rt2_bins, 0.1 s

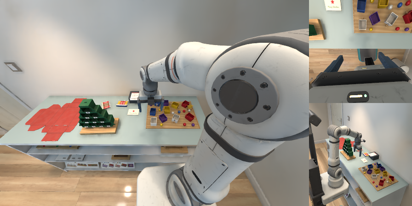R 413 122 295, 0 0 -100, -1 -100 0, 110. Base. Camera 8 138 735, 72 -7 -69, -9 -100 0

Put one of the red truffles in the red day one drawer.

0 127 128 128 129 128 130 0 132 129 123
